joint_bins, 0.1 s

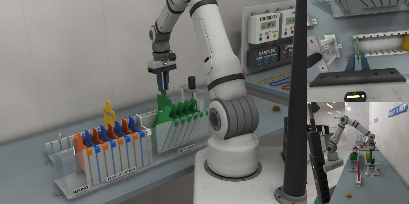R joints 62 26 101 0 54 -13, 305 -465 963, -1 1 -100, 76 65 0, 17. Torso joints 461. Base. Camera 138 931 1422, 14 -93 -35, -99 -13 -7

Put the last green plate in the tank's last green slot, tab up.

128 129 128 128 127 128 40 128 128 128 128
